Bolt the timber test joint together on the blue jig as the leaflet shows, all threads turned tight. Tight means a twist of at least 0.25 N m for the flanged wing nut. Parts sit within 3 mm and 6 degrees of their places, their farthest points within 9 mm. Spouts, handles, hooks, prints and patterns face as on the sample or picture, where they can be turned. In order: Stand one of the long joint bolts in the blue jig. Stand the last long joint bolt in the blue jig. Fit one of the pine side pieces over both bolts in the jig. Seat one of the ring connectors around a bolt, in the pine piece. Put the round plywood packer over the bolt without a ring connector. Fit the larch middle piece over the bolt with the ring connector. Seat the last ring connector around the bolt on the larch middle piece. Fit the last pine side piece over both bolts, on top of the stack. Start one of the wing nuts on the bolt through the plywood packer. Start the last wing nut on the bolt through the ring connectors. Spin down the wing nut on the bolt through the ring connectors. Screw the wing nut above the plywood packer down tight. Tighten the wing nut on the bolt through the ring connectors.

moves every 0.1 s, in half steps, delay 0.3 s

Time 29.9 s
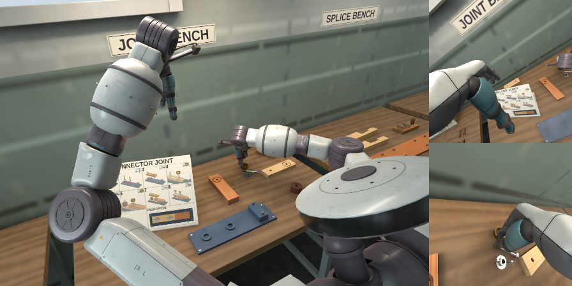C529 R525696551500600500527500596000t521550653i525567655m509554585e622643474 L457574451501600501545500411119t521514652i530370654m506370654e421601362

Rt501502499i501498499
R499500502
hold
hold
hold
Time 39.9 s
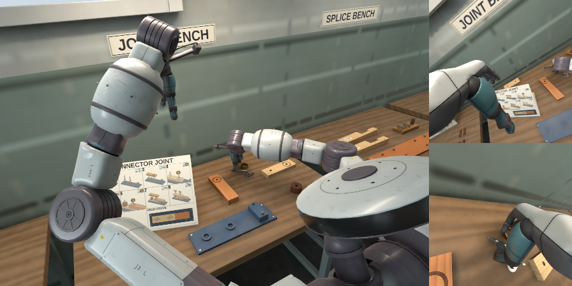C529 R517701553500600500523500597013t524534633i526582635m508554593e615647474 L457574451501600501545500411119t521514652i530370654m506370654e421601362

R500520500t500500501i500501501m500500501
hold
R500498500
Rt500499500
hold
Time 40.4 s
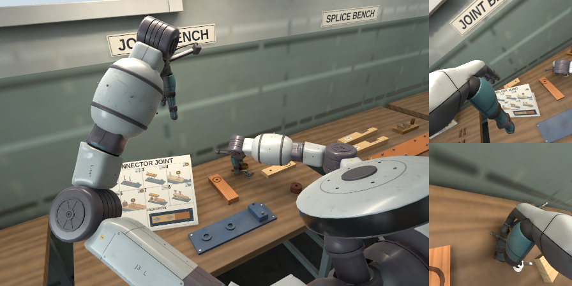C529 R518709552501600500521500598010t524537633i526580634m508554592e616649474 L457574451501600500545500411119t521514652i530370654m506370654e421601362

R499504502
R499508502
R499512502
R500510500
R500510500
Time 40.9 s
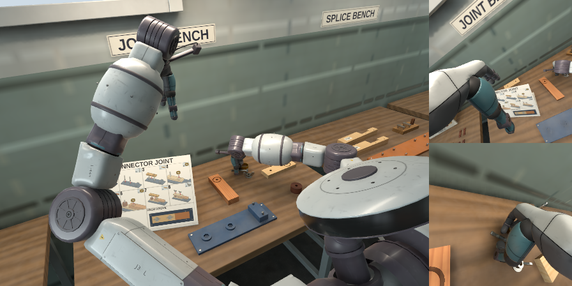C529 R518709552501600500521500598011t524536634i526581635m508554593e616649474 L457574451501600501545500411119t521514652i530370654m506370654e421601362

R500500500
hold
hold
hold
hold
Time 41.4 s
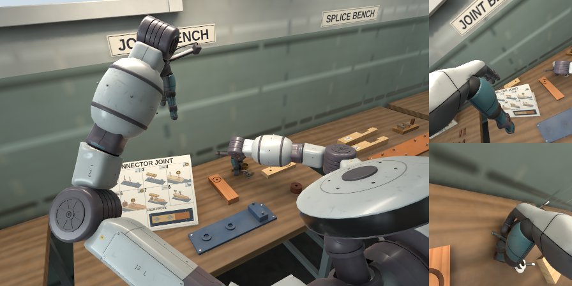C529 R518710553501600500521500598011t524536634i526581635m508554593e615650474 L457573451501600501545500411119t521514652i530370654m506370654e421601362

Ri500499500
Rt500502500i500497500
Rt500505500i500495500
Rt500504500i501495500
Ri501495500
Rt500502500i501495500
Rt500502500i500495500
Rt500503500i500495500
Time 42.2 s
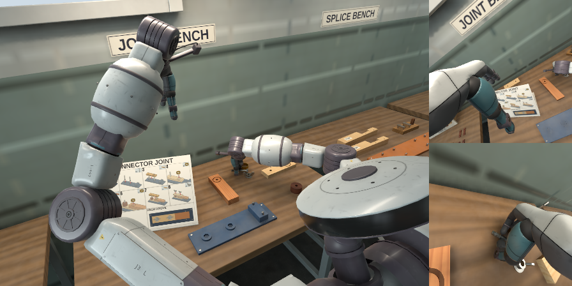C529 R518710553501600500521500598005t524539634i526577635m508554593e615650474 L457574451501600501545500411119t521514652i530370654m506370654e421601362

Rt500504500i500495500
Rt500500499i500499500
Rt500501499i500499499m500500499
R501502498t500503498i500498498m500499496
R501502498
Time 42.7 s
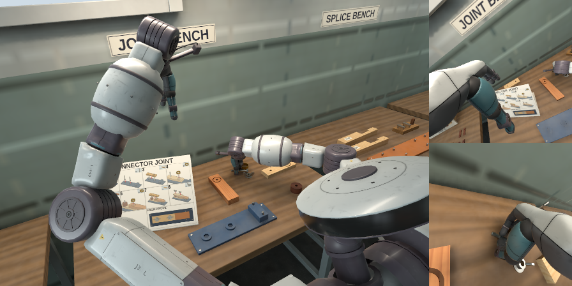C529 R518710553501600500521500598000t524542634i527570636m508554593e615650474 L457574451501600501545500411119t521514652i530370654m506370654e421601362

R500504500t501504499i501497499m500500496
Rm500500496
R500504500m500500496
Rt500503499i500497499m500500496
Rm500500496
hold
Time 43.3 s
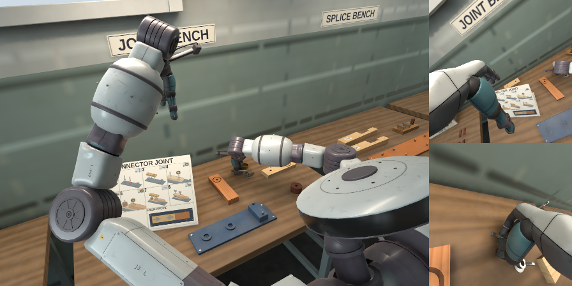C529 R518710553501600500521500598000t524543633i528570635m508554587e615650474 L457574451501600501545500411119t521514652i530370654m506370654e421601362

Rm500501497
hold
R500502500
hold
R500504500
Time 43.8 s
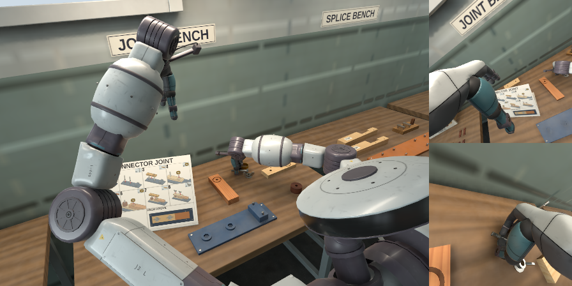C529 R518710553501600500521500598000t524543633i527569635m509555581e615650474 L457574451501600501545500411119t521514652i530370654m506370654e421601362

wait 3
R500494500
R500486500
R499480502
R500478500t501503499i501496499
R500478500
R500478500
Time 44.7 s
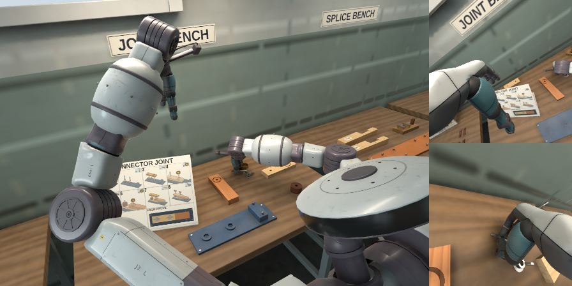C529 R518709552501600500521500598000t524543633i527569635m509555581e616650474 L457574451501600500545500411119t521514652i530370654m506370654e421601362

R500474500
R500468500
R500464500
R500466500e503480500
R500478500
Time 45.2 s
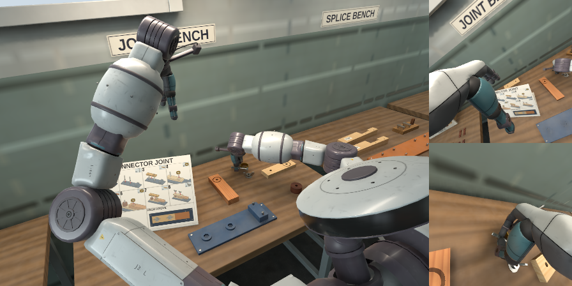C529 R518704552501600500521500598000t524543633i528569636m509555581e616648474 L457574451501600501545500411119t521514652i530370654m506370654e421601362

hold
hold
hold
R520490491501500508500
R545478480505500517500
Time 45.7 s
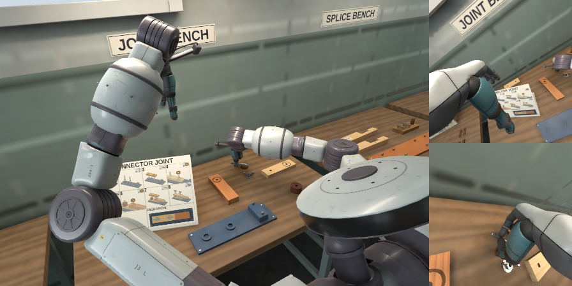C529 R518697552501600500521500598000t524543633i528569636m509555581e616645474 L457574451501600501545500411119t521514652i530370654m506370654e421601362

R576464469507502526500
R592456459508500535500e657504475
R605454454507500539500e674504461
R606458449507500539500e672508447
R607466448507500539500e668514433
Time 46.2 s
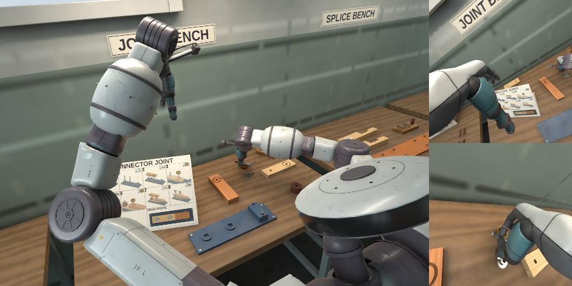C529 R525694549491600503521499598000t524543633i528569636m509555581e630646473 L457574451501600501545500411119t521514652i530370654m506370654e421601362

R608470449507500539500e662508421
R611478449506500541500e657504409
R611482449506500541500e653502395
R613490447507500539500e643494384
R613494447507500539500
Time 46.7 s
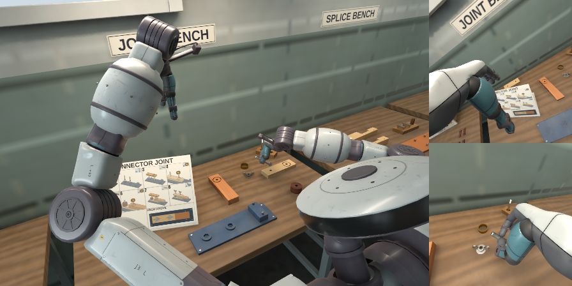C529 R550684537459590511522498598000t524543633i528569636m509555581e673648459 L457574451501600501545500411119t521514652i530370654m506370654e421601362

R613500447508500540500
R611502449508500540500
R611506449507500539500
R608506449507500539500
R598506453508500535500e558462387
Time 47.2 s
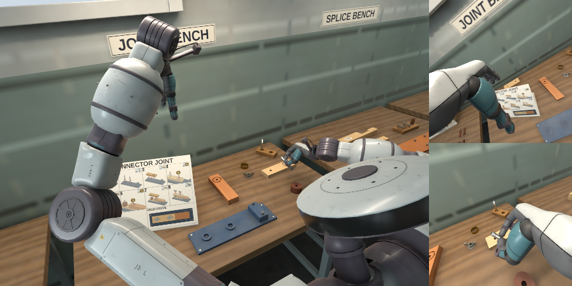C529 R577680524431570517523499597000t524543633i528569636m509555581e708645429 L457574451501600501545500411119t521514652i530370654m506370654e421601362

R584504457506498531500e541484405
R573504464504498527500e535500415
R561504472504500521500
R551506475502500517500
R546508478503500515500
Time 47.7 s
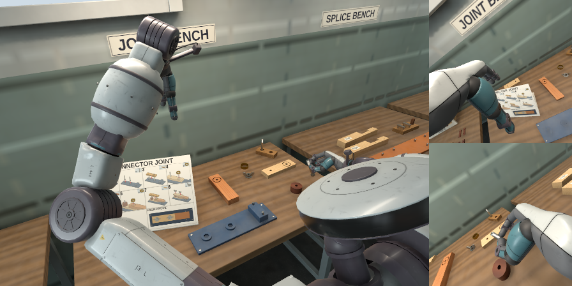C529 R602680512413544521523499597000t524543633i528569636m509555581e726636399 L457574451501600501545500411119t521514652i530370654m506370654e421601362

R548504479503500515500
R544506481503500515500
R538512482501500514500
R533514485503500515500
R530516486503500515500
